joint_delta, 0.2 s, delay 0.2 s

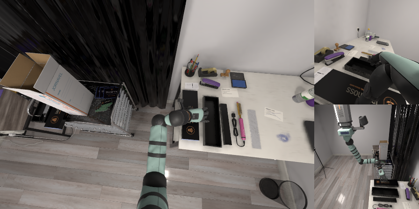R joints -1 15 88 73 -44 20, 517 -197 144, 47 -10 -88, 2 -99 12, 96, tips 16 -23 119, 27 115 120, 5 115 124, -17 115 119, -44 122 85. Torso joints 548. Base. Camera 256 6 848, 36 4 -93, 11 -99 0

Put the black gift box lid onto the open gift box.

R500503504507499490500t500500500i501502499m500500501r500500500l499501500 T483 B500500500
